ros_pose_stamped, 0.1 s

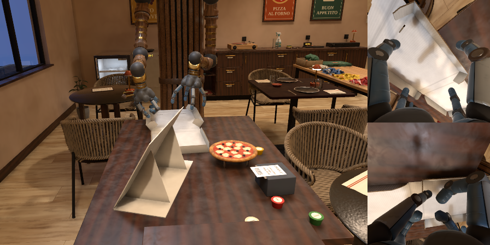R 678 -104 95, -18 11 -98, -83 52 21, 15, tips 0 0 179, 34 0 132, 0 34 132, -35 0 132. L 486 117 122, 5 -16 -99, -29 94 -16, 184, tips 0 100 179, 103 0 179, 0 -103 179, -103 0 179. Base. Camera 2278 300 624, -94 -11 -33, -11 99 -2
right_pose: {position: {x: 0.6779, y: -0.1036, z: 0.0952}, orientation: {x: 0.482, y: -0.870, z: -0.092, w: 0.050}}
right_gripper: {position: 0.0149}
right_thumb: {thumb_x: 0.0000, thumb_y: -0.0005, thumb_z: 0.1788}
right_index: {index_x: 0.0342, index_y: 0.0000, index_z: 0.1319}
right_middle: {middle_x: 0.0002, middle_y: 0.0340, middle_z: 0.1320}
right_ring: {ring_x: -0.0346, ring_y: -0.0005, ring_z: 0.1321}
left_pose: {position: {x: 0.4857, y: 0.1171, z: 0.1217}, orientation: {x: -0.146, y: 0.986, z: -0.080, w: 0.011}}
left_gripper: {position: 0.1835}
left_thumb: {thumb_x: 0.0000, thumb_y: 0.1001, thumb_z: 0.1792}
left_index: {index_x: 0.1030, index_y: -0.0003, index_z: 0.1790}
left_middle: {middle_x: 0.0003, middle_y: -0.1030, middle_z: 0.1790}
left_ring: {ring_x: -0.1031, ring_y: 0.0002, ring_z: 0.1790}
base: {forward: 0.0000, left: 0.0000, turn_left: 0.000}

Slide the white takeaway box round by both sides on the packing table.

right_pose: {position: {x: 0.6676, y: -0.1106, z: 0.0950}, orientation: {x: 0.451, y: -0.886, z: -0.096, w: 0.047}}
right_index: {index_x: 0.0343, index_y: 0.0000, index_z: 0.1318}
right_middle: {middle_x: 0.0002, middle_y: 0.0340, middle_z: 0.1321}
right_ring: {ring_x: -0.0343, ring_y: 0.0002, ring_z: 0.1327}
left_pose: {position: {x: 0.4856, y: 0.1216, z: 0.1206}, orientation: {x: -0.181, y: 0.981, z: -0.062, w: 0.012}}
left_gripper: {position: 0.1682}
left_thumb: {thumb_x: 0.0000, thumb_y: 0.0942, thumb_z: 0.1792}
left_index: {index_x: 0.0910, index_y: -0.0003, index_z: 0.1789}
left_middle: {middle_x: 0.0003, middle_y: -0.0911, middle_z: 0.1789}
left_ring: {ring_x: -0.0912, ring_y: 0.0002, ring_z: 0.1790}
base: {forward: -0.0001, left: -0.0001, turn_left: 0.000}
